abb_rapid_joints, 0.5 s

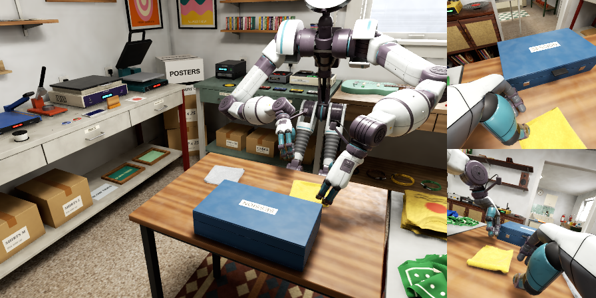R joints 53 34 -53 121 -2 -62 73, 687 15 897, 39 35 -85, 91 -2 41, 28, tips 21 34 153, 30 82 154, 6 83 154. L joints 99 39 -87 70 87 -54 40, 878 186 875, -30 -37 -88, -95 0 32, 27, tips 21 -34 153, 30 -82 154, 5 -81 155. Torso joints 475. Base. Camera 1824 294 1456, -80 -42 -42, -45 89 -2
T_ROB_R: MoveAbsJ [53.0,33.8,-53.5,120.6,-2.0,-61.9,73.4], vmax, fine, tool0;
T_ROB_R: g_MoveTo 28.4;
T_ROB_R: Set_thumb [21.2,33.6,152.9];
T_ROB_R: Set_index [29.9,82.2,154.5];
T_ROB_R: Set_middle [5.7,82.7,154.4];
T_ROB_L: MoveAbsJ [98.8,39.1,-87.2,70.3,86.9,-53.9,39.6], vmax, fine, tool0;
T_ROB_L: g_MoveTo 27.0;
T_ROB_L: Set_thumb [21.2,-34.2,153.3];
T_ROB_L: Set_index [29.7,-81.8,154.3];
T_ROB_L: Set_middle [5.5,-81.5,154.6];
Set_torso [475.3];
Set_base [0.0,0.0,0.0];

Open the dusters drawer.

T_ROB_R: MoveAbsJ [36.3,35.9,-55.1,125.7,-41.1,-55.0,83.1], vmax, fine, tool0;
T_ROB_R: g_MoveTo 28.6;
T_ROB_R: Set_thumb [21.2,33.2,152.9];
T_ROB_R: Set_index [30.0,82.1,154.0];
T_ROB_R: Set_middle [5.8,82.6,154.4];
T_ROB_L: MoveAbsJ [98.8,39.0,-87.2,70.2,86.9,-53.9,39.6], vmax, fine, tool0;
T_ROB_L: g_MoveTo 27.2;
T_ROB_L: Set_thumb [21.2,-34.3,153.3];
T_ROB_L: Set_index [29.7,-81.6,154.3];
T_ROB_L: Set_middle [5.5,-81.6,153.9];
Set_base [0.1,0.0,0.0];
